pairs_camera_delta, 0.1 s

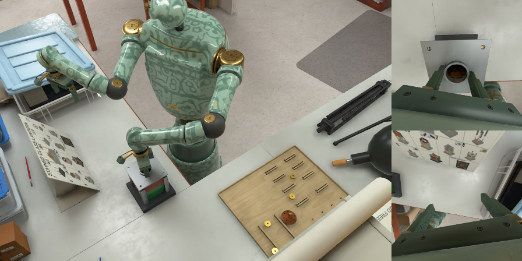R -585 -163 1476, 3 64 77, -87 -37 33, 110. L -215 162 1386, 3 63 77, -34 -72 60, 55. Base. Camera 2142, -2 -64 -77

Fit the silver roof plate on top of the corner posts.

R: position x=+0 y=+0 z=+0 | L: position x=+0 y=+3 z=+4 grip=-10 | base forward=+0 left=+0 turn_left=+0.0
